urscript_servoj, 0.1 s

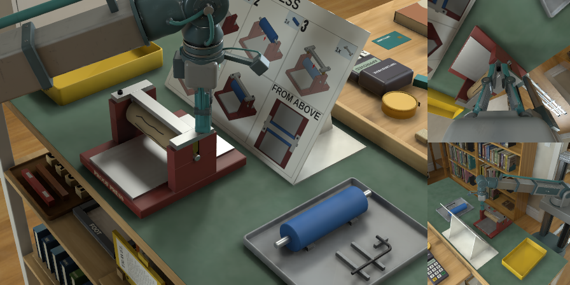R joints 27 106 127 136 0 -106 -162, 669 -318 141, 0 0 -100, -71 -71 0, 9. Torso joints 541. Base. Camera 70 -1090 832, 50 62 -60, 78 -62 0
servoj([0.4747, 1.8463, 0.127, 0.136, -0.0019, -1.8460, -2.8330])
rq_move(232)
set_torso([0.541])
set_base([0.000, 0.000, 0.0000])

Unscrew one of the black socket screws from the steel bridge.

servoj([0.4747, 1.8471, 0.127, 0.137, -0.0021, -1.8467, -2.9290])
rq_move(192)
